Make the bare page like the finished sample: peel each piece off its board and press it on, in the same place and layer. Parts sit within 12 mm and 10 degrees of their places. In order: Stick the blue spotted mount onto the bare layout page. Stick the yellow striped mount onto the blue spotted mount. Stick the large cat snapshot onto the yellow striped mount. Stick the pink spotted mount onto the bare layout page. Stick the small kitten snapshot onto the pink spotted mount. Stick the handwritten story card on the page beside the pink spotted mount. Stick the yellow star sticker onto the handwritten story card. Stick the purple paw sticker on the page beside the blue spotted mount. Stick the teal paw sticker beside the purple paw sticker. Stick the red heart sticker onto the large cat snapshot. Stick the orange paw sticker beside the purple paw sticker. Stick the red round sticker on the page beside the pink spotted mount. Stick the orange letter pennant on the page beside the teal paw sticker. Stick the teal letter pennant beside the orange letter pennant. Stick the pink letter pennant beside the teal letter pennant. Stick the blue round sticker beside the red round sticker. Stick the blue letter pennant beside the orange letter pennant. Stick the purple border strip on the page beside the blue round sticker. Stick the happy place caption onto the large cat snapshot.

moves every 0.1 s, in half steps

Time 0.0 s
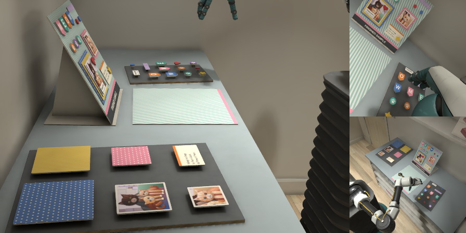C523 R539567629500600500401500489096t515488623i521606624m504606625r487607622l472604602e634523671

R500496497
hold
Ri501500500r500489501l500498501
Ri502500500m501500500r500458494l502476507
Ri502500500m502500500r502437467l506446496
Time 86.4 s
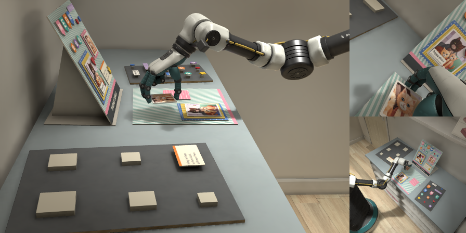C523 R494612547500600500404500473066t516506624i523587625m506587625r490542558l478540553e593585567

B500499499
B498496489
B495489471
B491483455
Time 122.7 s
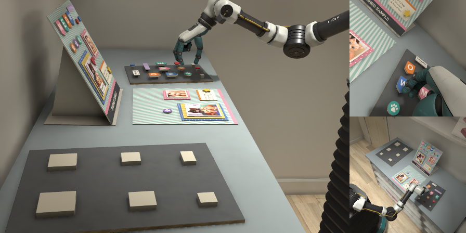C523 R516610640500600500402500480038t515520625i524573626m506573625r490540566l479539560e614588641

R502506499
R502520499501498502500
R502536499
R502542499t500502500i500498500
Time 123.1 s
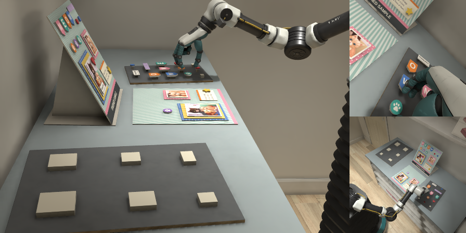C523 R515614640500600501402500479038t515520625i524573626m506573625r490540566l479539560e615590641

R503538498498500501500t501506499i499496499m500498499r500500499l500500499
R503526498t500501500i500499500m500499500r500500501l500499500
R503514500m500498500r500500501
R502502499i500501500
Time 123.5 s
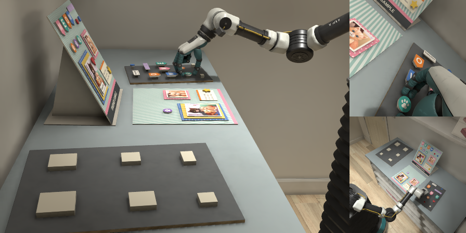C523 R515621640500600500402500479034t515523624i524571625m506572625r490540566l479539560e617592640

hold
Rt500505500i500495500m500496500l500501500
Rm500496500
Rt500506500i500495500m500496500
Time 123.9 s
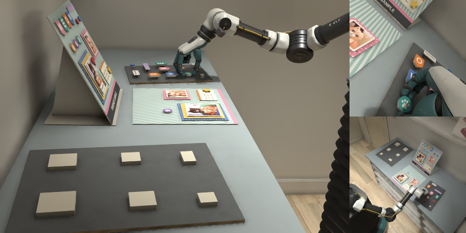C523 R515621640499600500402499479026t515526625i524567625m506568625r490540566l478539560e617592640

Rt500505500i500495500m500496500
Rt500500499m500496500
Rt500502499i500499500m499500500
Rt500507498i499498499m500499499r500500498l501500499
